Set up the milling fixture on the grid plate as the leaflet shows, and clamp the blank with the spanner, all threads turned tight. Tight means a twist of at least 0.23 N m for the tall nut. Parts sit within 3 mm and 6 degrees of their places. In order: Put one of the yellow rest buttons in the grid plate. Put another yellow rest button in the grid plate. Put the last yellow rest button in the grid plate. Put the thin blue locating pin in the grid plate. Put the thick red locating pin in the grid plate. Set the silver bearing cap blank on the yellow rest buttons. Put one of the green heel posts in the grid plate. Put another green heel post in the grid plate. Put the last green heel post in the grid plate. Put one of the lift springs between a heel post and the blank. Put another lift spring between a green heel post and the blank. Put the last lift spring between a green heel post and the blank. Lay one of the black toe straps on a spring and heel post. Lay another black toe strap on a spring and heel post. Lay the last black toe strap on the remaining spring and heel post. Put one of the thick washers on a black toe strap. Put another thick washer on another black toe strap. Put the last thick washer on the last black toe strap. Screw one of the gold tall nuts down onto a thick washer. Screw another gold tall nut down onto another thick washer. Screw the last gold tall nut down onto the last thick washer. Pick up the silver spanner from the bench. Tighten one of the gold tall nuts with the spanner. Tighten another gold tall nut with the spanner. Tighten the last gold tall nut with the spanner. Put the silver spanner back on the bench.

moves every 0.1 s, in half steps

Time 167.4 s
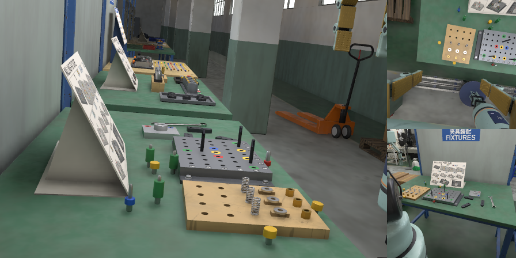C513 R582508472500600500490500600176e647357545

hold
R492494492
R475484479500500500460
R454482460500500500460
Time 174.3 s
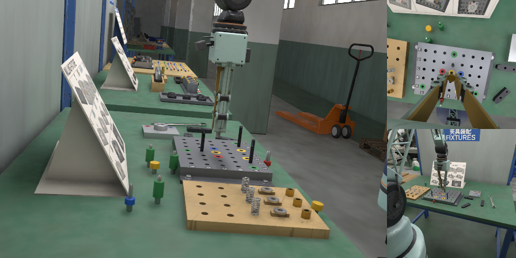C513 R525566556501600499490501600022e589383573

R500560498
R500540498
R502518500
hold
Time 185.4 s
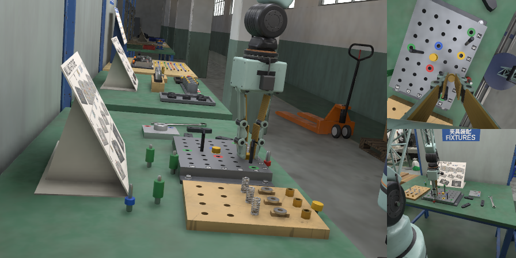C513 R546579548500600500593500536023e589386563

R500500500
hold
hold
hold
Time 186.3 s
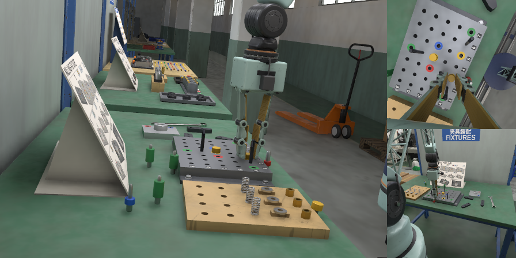C513 R546579548500600500593500536032e589386563

hold
hold
hold
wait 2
R500478500
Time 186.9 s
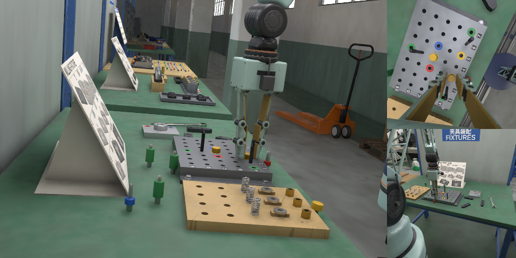C513 R546579548500600500593500536031e589386563

R500452500
R502436500
R502436496
R507442482500502498500
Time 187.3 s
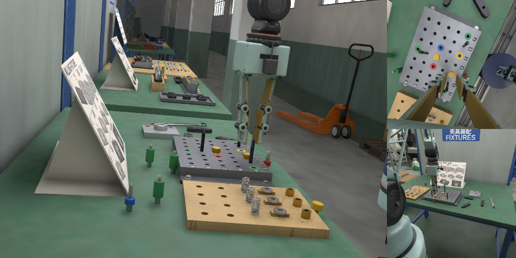C513 R546567547499600500593501536031e597377565

R516452461500504498500
R526472432500508498500
R535486412500510498500
R539492404500510500500
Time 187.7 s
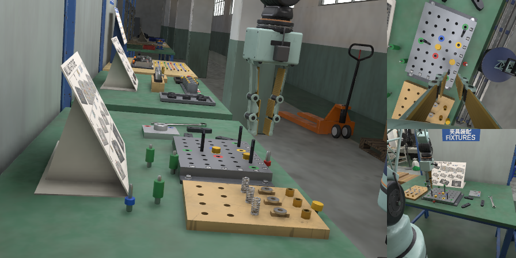C513 R551560534500600500595500530031e606373559

R539496402500510500500
R541498402498510498500
R539502404498508498500
R541502404498508498500
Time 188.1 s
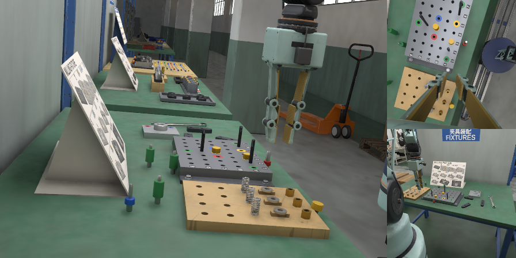C513 R560559513499600502597500523031e612374545

R541504402496510498500
R539510404496510498500
R539516404496510498500
R539530404496510498500
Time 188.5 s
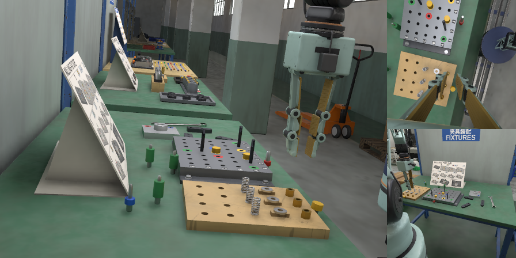C513 R568561492499600502599500516031e617377532

R535540414496508498500
R526554432496506498500
R519562451496504498500
R511556473
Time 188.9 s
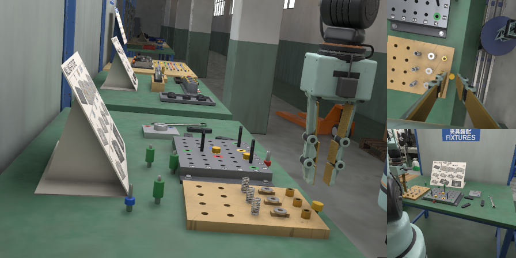C513 R574570478500600502599500511031e617386518

R506540492496502500500
R500520500
R500508502496500500500
hold
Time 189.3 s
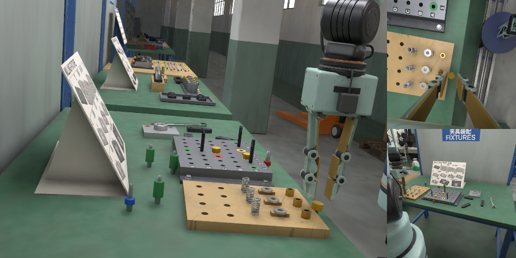C513 R575577476500600501599500510031e615389516

hold
hold
hold
R498504502
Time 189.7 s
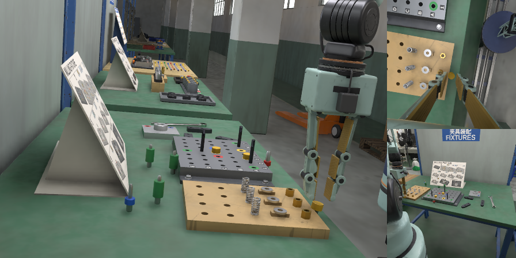C513 R575577476500600500599500510031e615389516

R498506502
R500510502
R502510500
R500510500
